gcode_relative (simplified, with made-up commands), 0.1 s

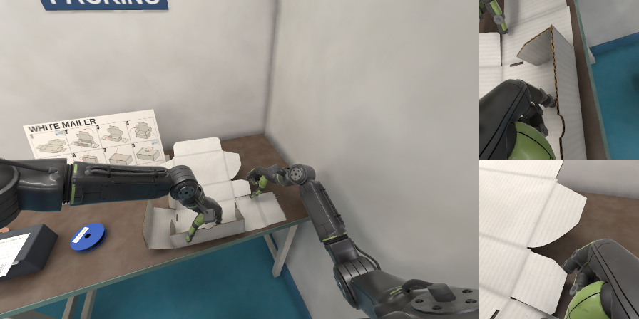R 551 -217 877, 5 60 -80, 100 2 8, 33, tips 15 14 125, 15 81 125, 6 43 74, -10 40 66, -21 39 60. L 425 -19 886, -15 35 -92, -36 85 38, 67, tips 20 9 123, 15 -103 125, 6 -43 74, -10 -40 66, -21 -39 59. Base. Head -18 40. Camera 100 -29 1428, 73 -24 -64, -31 -95 0

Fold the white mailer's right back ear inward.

T1 G91 G1 X-6.9 Y1.3 Z8.8 A2.1 B-3.0 C2.9 S33.4
T2 G91 G1 X0.0 Y0.0 Z0.0 A0.0 B0.0 C0.0 S51.4
